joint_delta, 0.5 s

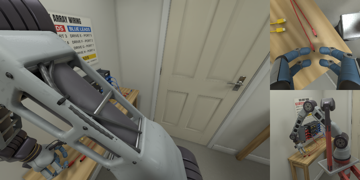R joints -40 36 113 -18 46 -121, 661 253 883, -3 -31 -95, -100 9 0, 21, tips 18 -18 131, 18 18 131, -18 18 131, -18 -18 130. Torso joints 419. Base. Camera 277 132 1414, 65 -56 -51, -65 -76 0

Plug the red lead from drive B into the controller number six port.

R478555457481499508501t500500500i500500500m500500500r500500500
